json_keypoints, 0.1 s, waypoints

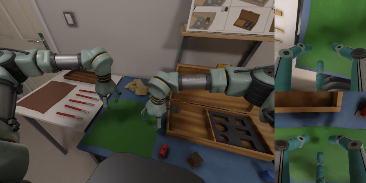R 448 31 51, 0 3 -100, -86 52 1, 49, tips 0 -36 146, 26 15 146, -27 15 146. L 454 266 111, 0 2 -100, 72 -69 -1, 49, tips 0 37 147, 26 -15 146, -26 -15 146. Base. Head 15 40. Camera 108 24 526, 74 20 -65, 26 -97 0
{"right": {"points": [447.4, 27.6, 170.6, 477.2, 13.6, 50.2, 418.2, 49.3, 51.2], "thumb": [0.0, -36.4, 146.3], "index": [26.4, 15.2, 146.0], "middle": [-26.6, 15.2, 146.1]}, "left": {"points": [454.2, 263.9, 230.7, 479.3, 242.6, 110.3, 429.5, 290.4, 111.2], "thumb": [0.0, 36.5, 146.6], "index": [26.4, -15.2, 146.1], "middle": [-26.5, -15.4, 146.1]}, "base": [0.0, 0.0, 0.000], "head": [0.261, 0.697]}

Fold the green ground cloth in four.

{"right": {"points": [447.4, 28.4, 170.2, 472.1, 18.0, 49.9, 424.1, 47.1, 50.6], "thumb": [0.0, -27.1, 144.2], "index": [18.2, 10.8, 143.3], "middle": [-18.4, 10.8, 143.4]}, "left": {"points": [454.3, 314.6, 186.2, 479.9, 301.1, 65.8, 429.5, 335.8, 66.8], "thumb": [0.0, 32.7, 146.4], "index": [26.2, -15.3, 146.4], "middle": [-26.3, -15.5, 146.4]}, "base": [-0.6, 0.5, 0.000], "head": [0.248, 0.695]}
